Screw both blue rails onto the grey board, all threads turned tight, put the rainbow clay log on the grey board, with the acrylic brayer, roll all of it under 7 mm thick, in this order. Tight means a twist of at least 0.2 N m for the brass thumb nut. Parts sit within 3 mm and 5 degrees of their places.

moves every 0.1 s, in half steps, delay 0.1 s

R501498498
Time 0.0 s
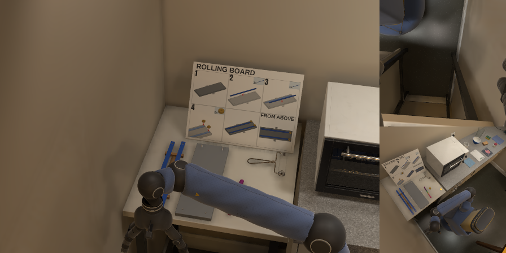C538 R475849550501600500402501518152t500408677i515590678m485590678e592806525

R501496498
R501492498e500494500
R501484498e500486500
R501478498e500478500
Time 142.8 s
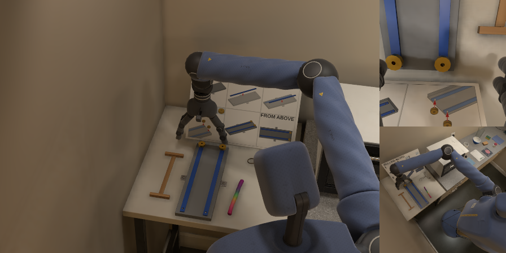C538 R514854687501600500403500524152t500409677i515588679m485588679e596742617

R500498494t500506500i500494500m500493500
R503498486503502499500t500512500i500489500m500488500
R508496477504504499500t500512499i500489499m500490499
R513494464506508500500t500509499i500490499m500491499
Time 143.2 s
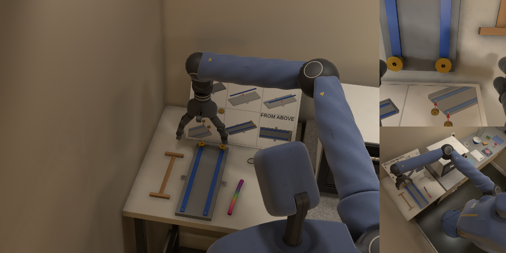C538 R514855686501600501403501524145t500415677i515582679m485582679e597741617

R518494456511510500500t500507500i500490500m500489500
R521496448511512500500t500506500i500488500m500488500
R522496444511514500500t500506500i500488500m500488500
R522494444513514500500t500507500i500489500m500489500e548486496
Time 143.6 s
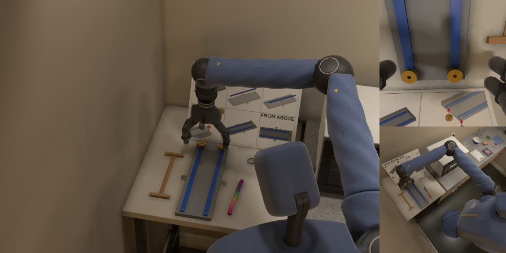C538 R518854676501600509405498532117t500427677i515567678m485567678e611738617

R522494444513514500500t500508500i500488500m500488500e543484494
R523494442511514500500t500508500i500488500m500488500
R523496442511514500500t500509500i500488500m500488500
R524496445511514498500t500509500i500488500m500488500
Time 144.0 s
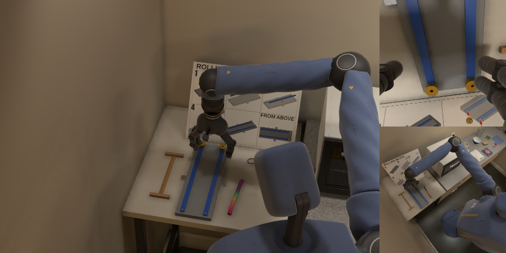C538 R523853666502599517409495541096t500435677i515554678m485555678e618735616

R524496445511514498500t500509500i500488500m500488500e520482492
R522494444511514500500t500509500i500488500m500488500e510462484
R523494442511514500500t500509500i500488500m500488500e503454480
R523494442511514498500t500512500i500488500m500488500e501468485
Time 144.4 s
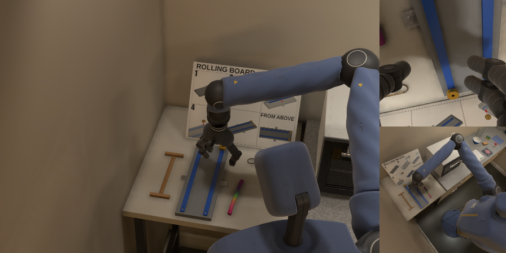C538 R530853654505596526414490550068t500448677i515538678m485538678e623727612

R523496442511514498500t500512500i500488500m500487500e503482491
R522496444511514500500t500512500i500495500m500494500e502488494
R522498444511514500500t500512500i500495500m500495500e498488495
R522496444511514498500t500512500m500497500e488480491
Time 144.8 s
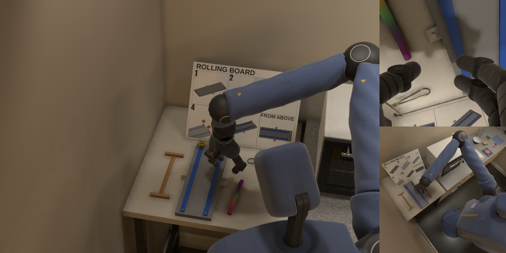C538 R534852644507594533419486557043t500461677i515526678m485526678e624723611

R521496444511514498500t500501500e473460480
R521494444513514498500t500506498i500493498m500493498e467450475
R522494446511514500500t500506500i500499500m500499500e469464480
R520500450509512499500t500507499i500496499m500496499
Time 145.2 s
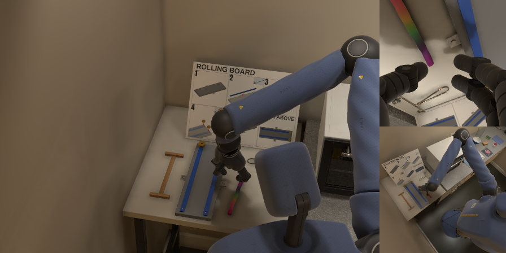C538 R540852632512590542426480564028t500471676i515521677m485521677e618713606

R517508459507510498500t500500501i500503501m500503501
R510516472505508498500t500500501e469494497
R504520482503506499500e467488492
R501516492503502499500t500501500i500501500e473488492
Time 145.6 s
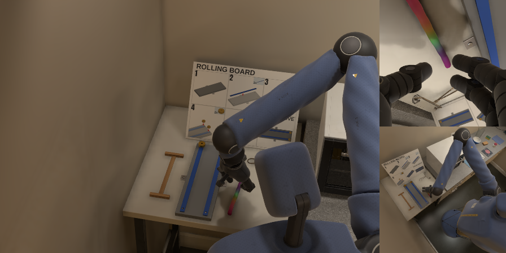C538 R544854625515588545430477567026t500474677i515522678m485522678e613712605

R499510496e485492495
R499504497e496498499
Re502502501
hold
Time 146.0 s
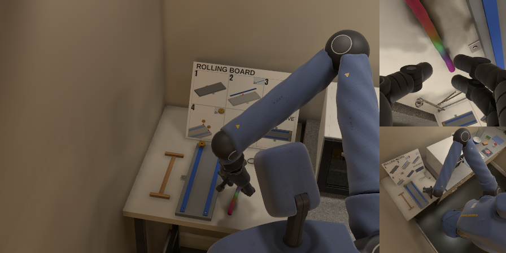C538 R544856624516587546430477568026t500475677i515523678m485523678e608709603

hold
R497514497500502500500
R495530496500506500500t500504500i500496500m500495500
R494536498500506500500t500503499i500498499m500497499
R494530500500504500500t500510497i500493498m500492498
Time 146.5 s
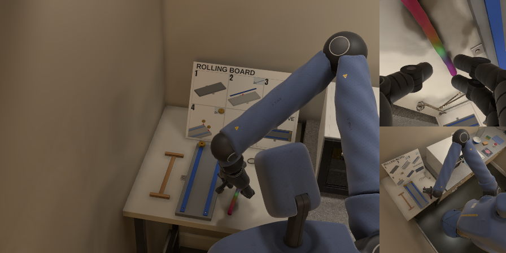C538 R544860624516588545432477569024t500476677i515523678m485523678e607712604

R497524497t500502500i500499500m500498500
R499520496t500506498i500495499m500495499e492516510
R499512497t500498502i500500501m500501501
R499508497t500502500i500498500m500498500
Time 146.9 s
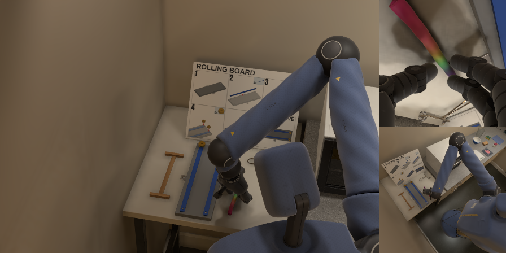C538 R543866624517588545433477570012t500483675i515517677m485516677e603717607

R499504497t500497502i500501501m500502501
hold
Rt500496502
Rt500495501
Rt500501501i500496500m500496500
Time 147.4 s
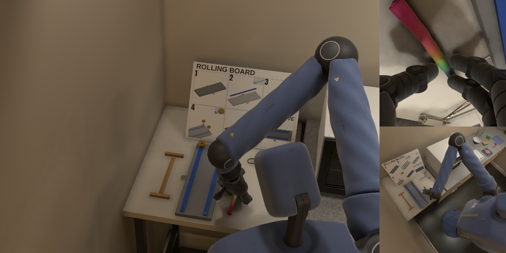C538 R543867624517588545433477570013t500482675i515518678m485518678e603717607

Rt500503501m500495500
Ri500495500m500495500
Rt500503501i500495500m500495500
Rt500504501i500495500m500495500
Ri500494500m500495500
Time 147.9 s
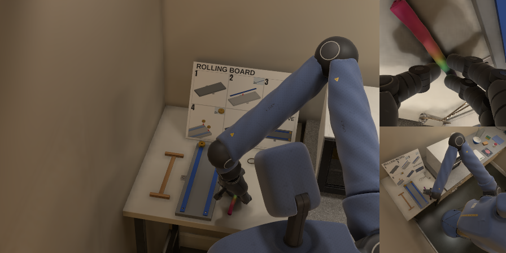C538 R543867624517588545433477570004t500486676i515514679m485512678e603717607

Rt500505500i500493499m500494500
R498504499t500501500i500497499m500494500
Rt500503499i500496499m500499500
Rt500506498i500493498m500498499
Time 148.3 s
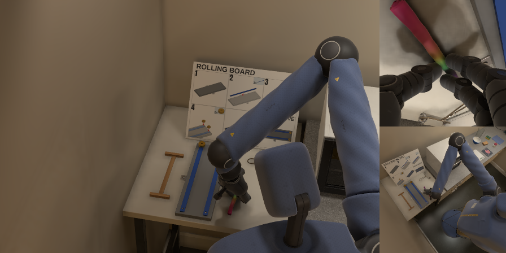C538 R543866624517588545433477570000t500488677i515513679m485505678e603717607

Rm500498498
R499500497t500506498
R499496497i500493498
R499490497
R499480497
R499462497t500504498m500500501
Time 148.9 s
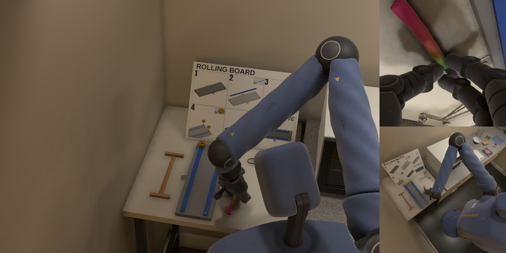C538 R543865624517588545433477570000t500490677i515512679m485504677e604716606

R498444499i500494498e522464480
R491434501500498500500e522458476
R479438505500496500500m500499499e515464478
R455456518500492500500
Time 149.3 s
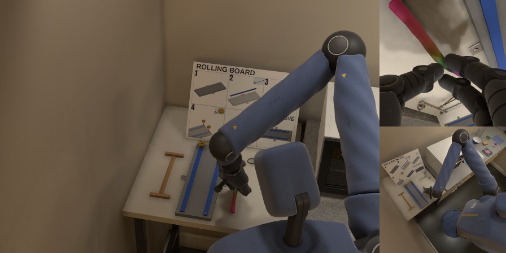C538 R542854624516588545432477570000t500490677i515511679m485505678e607707602

R431478530500488500500
R419492536500486500500
R417496536500484500500e456514505
R417496534502484501500
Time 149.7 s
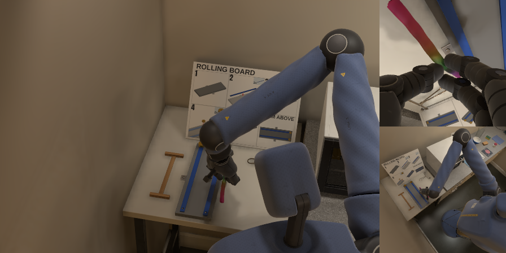C538 R528850631513588546427477564000t500490677i515511679m485505677e600708602

R425498530502484501500
R445508522502488501500
R467514514502492501500t500504499
R483510505t500505498m500498499
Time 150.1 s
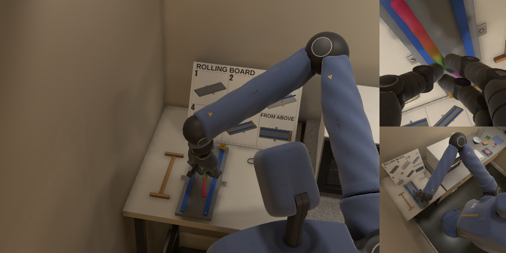C538 R515852637509588547421477557000t500490677i515511679m485505677e593712603

Rt500504499m500499500
R499498497
hold
hold
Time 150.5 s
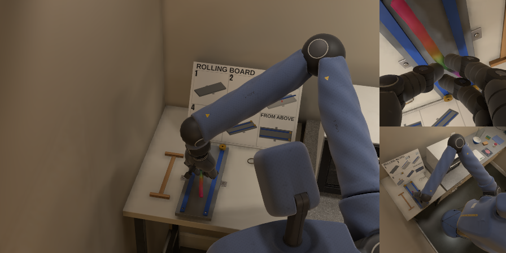C538 R514853638508588548420477556000t500490677i515511679m485505678e593712603

hold
hold
R499500497
hold
hold
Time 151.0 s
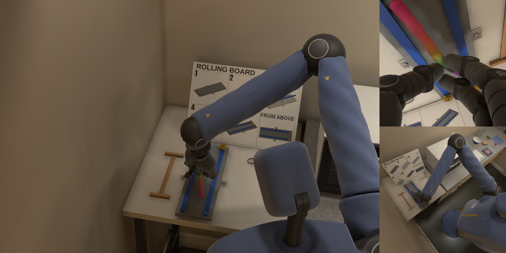C538 R514853638508588548420477556000t500490677i515511679m485505678e593713603

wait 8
R499500497500510500500
R499502496500520500500e473508499
R499504496500526500500
R499506496500524500500
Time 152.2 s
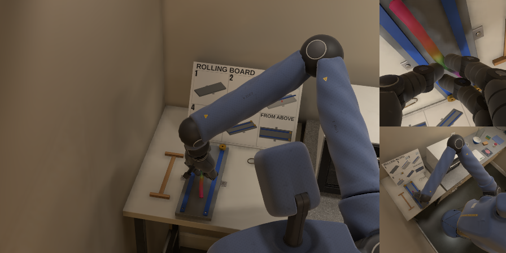C538 R514854637512588547426477563000t500490677i515511679m485505678e589714603

R499514496500516500500
R499520497
R498524499501502498500
R499524497
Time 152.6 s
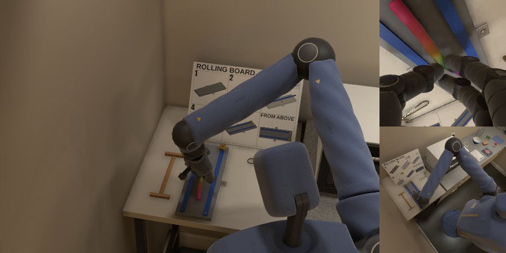C538 R514857637516588545432477570000t500490677i515511679m485505678e587716604

R499524497e489518507
R499520497e493514506
R499512497t500501499i500497498m500502500e496512505
Rt500496499i500502498m500508500
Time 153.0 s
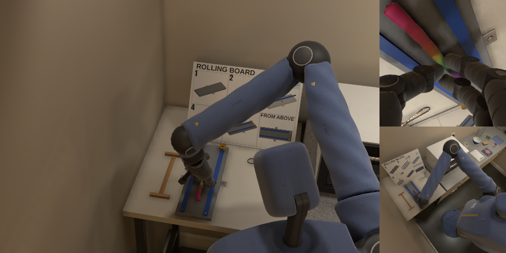C538 R514862637517588545432477570000t500490677i515511679m485505678e584719605

Rt500492500i500505499m500511500
Rt500492500i500505499
Rt500493500i500504500
hold
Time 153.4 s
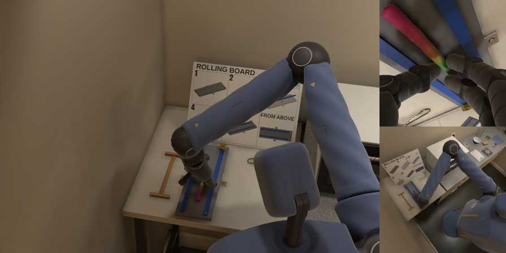C538 R514863637517588545432477570008t500484676i515516678m485515678e584720605

Rt500495501
Rm500501500
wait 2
R499480497t500487501i500509500m500509500
R498460499t500485501
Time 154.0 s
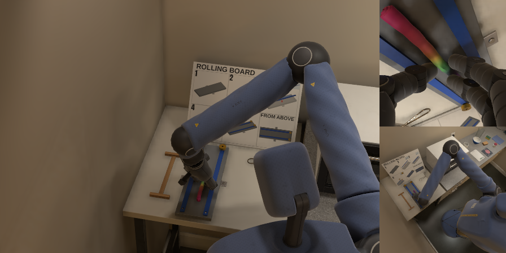C538 R514862637517588545432477570014t500481676i515517678m485517678e584720605

R498442499501500503500t500492500
R499438497t500501500e521464484
R498446499t500504500
R496460499
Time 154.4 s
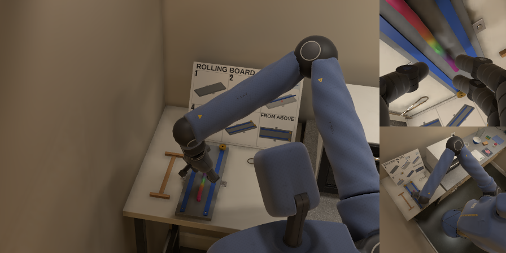C538 R514851637516588546432476569032t500471677i515525678m485525678e588714603

R498480499
hold
hold
hold
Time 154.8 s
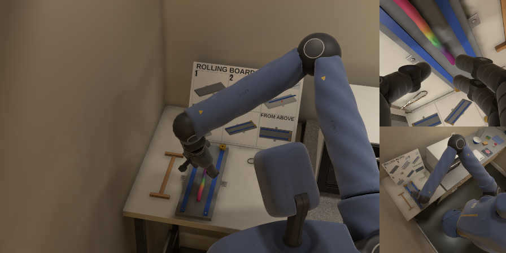C538 R514848637516588546432476570030t500473677i515525678m485525678e589711601

Rm500501500
Rt500491503i500509503m500510503
Rt500471507i500529506m500529506
Rt500453504i500551503m500550503
Rt500449497i500551497m500551497
Rt500467495i500532495m500532495
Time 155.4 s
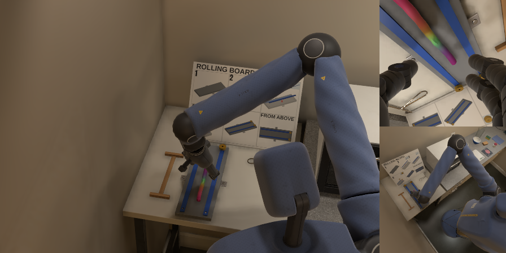C538 R514848637516588546432476570107t500435683i515564684m485564684e589710601

Rt500482495i500518495m500518495
Rt500491497
hold
R501498498500498500500t500503499i500496500m500496500
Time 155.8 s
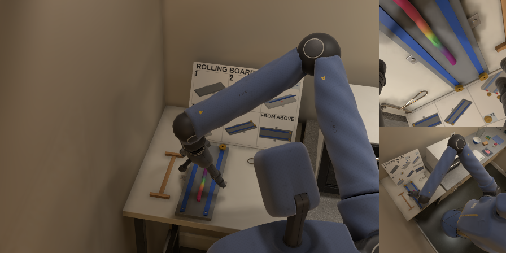C538 R514848637516588546432476570152t500408677i515590678m485590678e589710601

R509498503500488500500t500513500i500488500m500488500
R523498508500474500500i500488500m500488500
R538498514500456500500t500510499i500490499m500490499e588492509
R547498517500446500500t500507499i500489499m500489499
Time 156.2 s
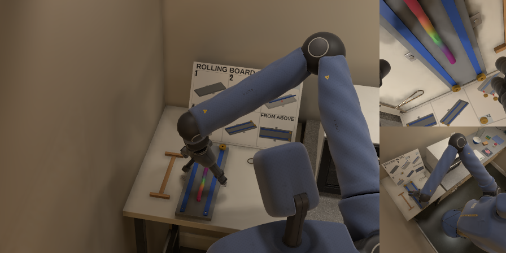C538 R517848639510588547424476560135t500420677i515578678m485577678e599709602

R550498520500442500500t500506500i500489500m500489500
R552500521499440502500t500506500i500488500m500488500e652516509
R551500523499440502500t500507500i500487500m500487500e656522504
R550498520499440502500t500508500i500488500m500488500e658530498
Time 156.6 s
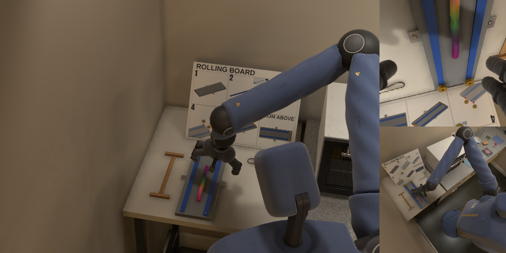C538 R528848643490588547406476524113t500428677i515563678m485563678e628710603

R549498522500440500500t500508500i500488500m500488500e656540493
R549500522500440500500t500509500i500488498m500488498e649546489
R551500523499440502500t500509500i500488493m500488493e638546483
R549498524497440501500t500510500i500488488m500488488e624548481
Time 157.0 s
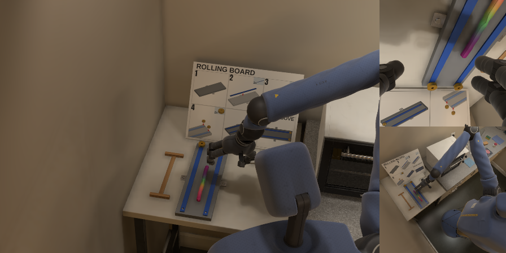C538 R538849648471588539404477482086t500439677i515548677m485548677e657717600

R547498524496442494500t500510500i500487485m500487485e606562490
R545500523492444486500t500510498i500489489m500489489
R540500523489446479500t500511491i500490494m500490494
R536496524487450472500t500512486i500491499m500491499e476504514
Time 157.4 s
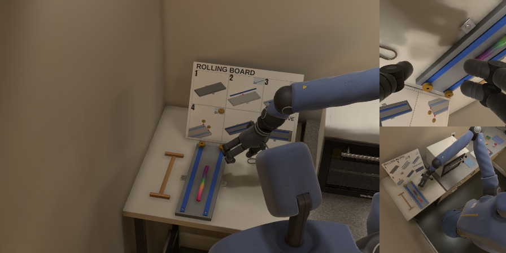C538 R546849652464590524416480449061t500450676i515533662m485533662e670724599

R533494521484452469500t500512485i500495500m500495500e447496521
R536498519483454466500t500511490i500495500m500495500e422482522
R536496519485454465500t500508496i500495500m500496500e407486528
R534496519486454463500t500506499i500496500e395488530
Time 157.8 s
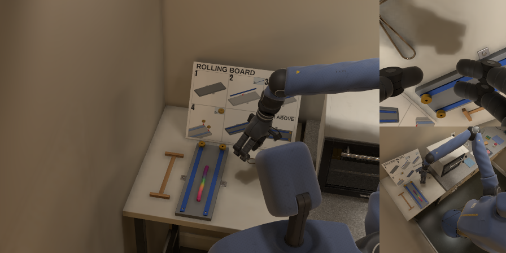C538 R556849657481598501440489421034t500467659i515524660m485524660e658721603

R534498519486454463500t500505500m500498500e388496532
R532498518486452463500t500507500e373490526
R531500515486454463500t500503499i500499499m500499499
R531498515487454461500t500502499i500498499m500498499
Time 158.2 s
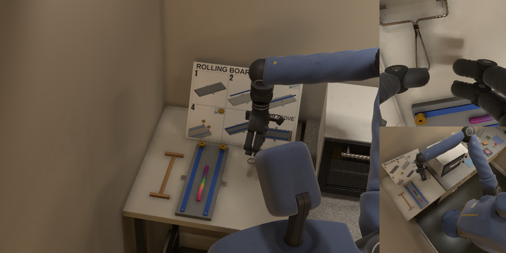C538 R565850662506599488468491406024t500475659i515521660m485521660e635718607

R532498516487452461500i500499500m500499500
R532502516488452464500t500502500i500499500m500498500
R529520515489458466500t500502501i500501501m500501501
R526538511491466471500
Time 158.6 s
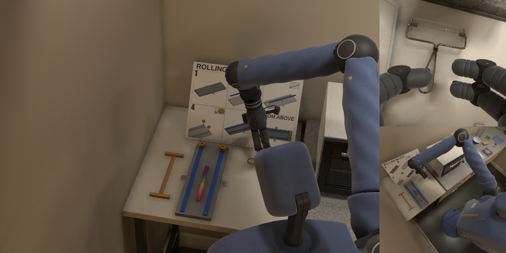C538 R571850665531594485495486401022t500476658i515520660m485520660e614715607

R515546505496478482500i500501500m500501500
R506540502500490489500
R499522497
Re482510502
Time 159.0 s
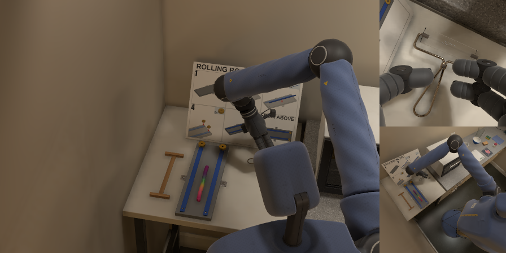C538 R576860667546588487510481402021t500477659i515521660m485521660e599721609

hold
hold
hold
hold
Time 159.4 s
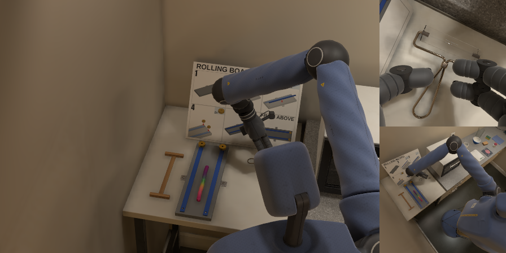C538 R575860667546588488509482402021t500477659i515521660m485521660e598721609

R499510497
R497520497
R497526497
R496522499
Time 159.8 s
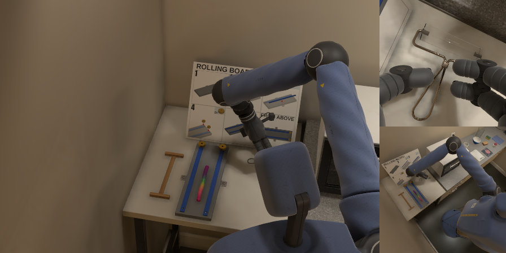C538 R575863667546588488509481402021t500477659i515521660m485521660e598723610

R499518497
R499514497
R499512497
R497510497
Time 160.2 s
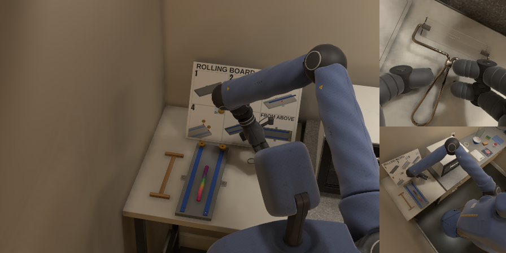C538 R575867667546588488509481402021t500477659i515521660m485521660e598726611

R497506497
hold
hold
Rt500505500i500496500m500496500
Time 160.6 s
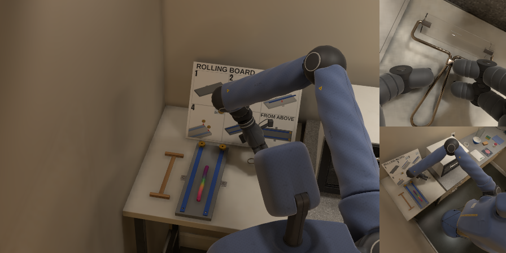C538 R575869667546588488509482402021t500477659i515521660m485521660e598727611

Ri500495500m500495500
Rt500505500i500495500m500495500
Rt500504500i500495500m500495500
Rt500503500i500495500m500495500
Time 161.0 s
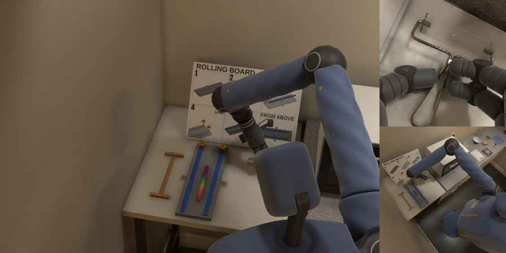C538 R575869667546588488509482402009t500483659i515515660m485515660e598727611

Rt500503500i500495500m500495500
Rt500501500i500495500m500495500
Rt500499500i500495500m500501500
Rt500501499i500500499m500499499
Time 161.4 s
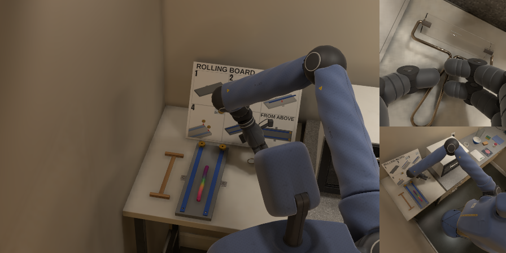C538 R575869667546588488509482402004t500484659i515509660m485512661e598727611

Rt500503498i500500499m500497498
hold
Rt500503499i500499500
hold
Rm500496499
hold
R501496498501500503500
R503492499503500514500
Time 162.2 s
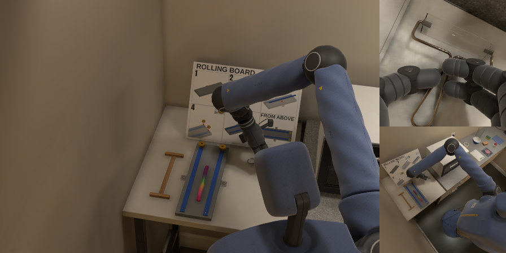C538 R575869667546588488509482402002t500486658i515508659m485512660e598727611

R505484498506500525500e607490503
R508478495507500532500e642496503
R510478495507500532500e641502498
R508478496507500532500
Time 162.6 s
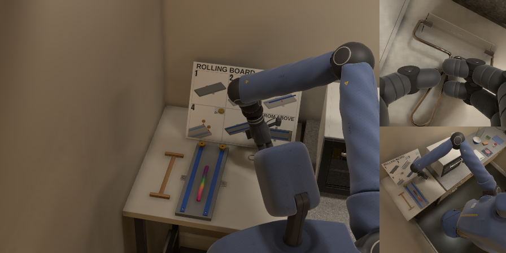C538 R576866666530595492512488402002t500486659i515508659m485512661e617724611

R504476495507500534500
R504468495509500539500
R502458494507500539500
R494444493506500525500e599520479
